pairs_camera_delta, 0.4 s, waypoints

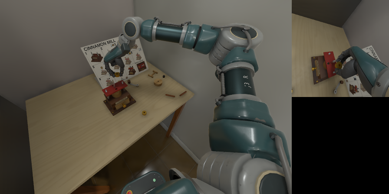R -146 -116 531, 1 64 77, -100 -4 4, 19, tips 15 26 124, 24 60 126, 6 61 125, -10 42 56, -22 42 51. Base. Camera 554, 0 -64 -77

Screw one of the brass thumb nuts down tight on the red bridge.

position x=+9 y=+2 z=+47 rotation rx=+0.2 ry=-0.9 rz=-1.6 grip=-15 thumb thumb_x=+2 thumb_y=+15 thumb_z=-4 index index_x=-2 index_y=-9 index_z=-3 middle middle_x=-1 middle_y=-7 middle_z=-3 ring ring_x=+0 ring_y=+0 ring_z=+0 little little_x=+0 little_y=+0 little_z=+0 | base forward=+0 left=+0 turn_left=+0.0
